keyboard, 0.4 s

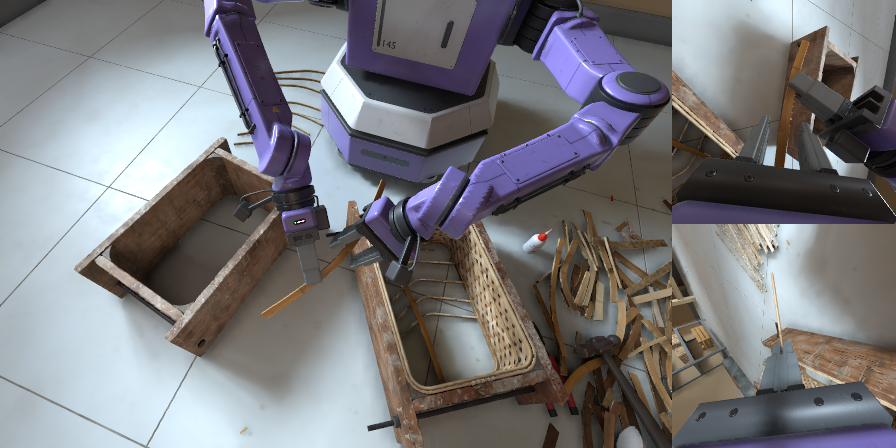R -28 527 213, 21 69 -69, -13 72 68, 2. L 32 509 253, -62 78 5, -68 -57 46, 40. Camera 792, 2 86 52, 100 -2 0

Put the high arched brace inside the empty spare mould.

R> a44 f9 w14 i3 e3 j4 x2 L> d45 r3 s2 k3 q10 l6
